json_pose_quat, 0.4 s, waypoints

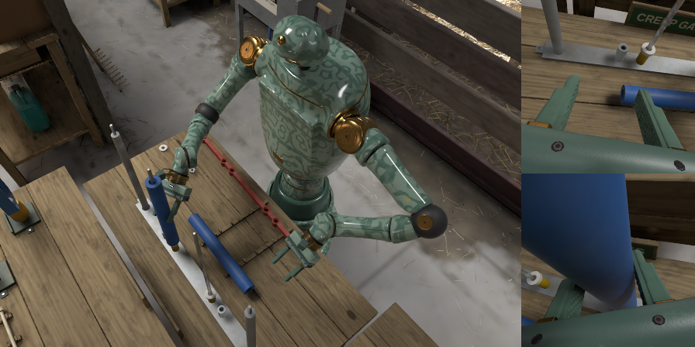R 613 -41 264, 73 35 -59, 42 -91 -1, 47. L 408 334 227, 78 -7 -62, -10 -100 -1, 60. Base. Camera 779 697 1443, -36 -46 -81, -79 61 1
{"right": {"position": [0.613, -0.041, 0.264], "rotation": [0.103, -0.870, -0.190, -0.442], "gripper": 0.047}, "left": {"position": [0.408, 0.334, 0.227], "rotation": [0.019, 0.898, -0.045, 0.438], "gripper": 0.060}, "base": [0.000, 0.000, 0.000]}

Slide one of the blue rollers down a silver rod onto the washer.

{"right": {"position": [0.613, -0.040, 0.253], "rotation": [0.104, -0.871, -0.190, -0.441], "gripper": 0.037}, "left": {"position": [0.408, 0.335, 0.227]}}
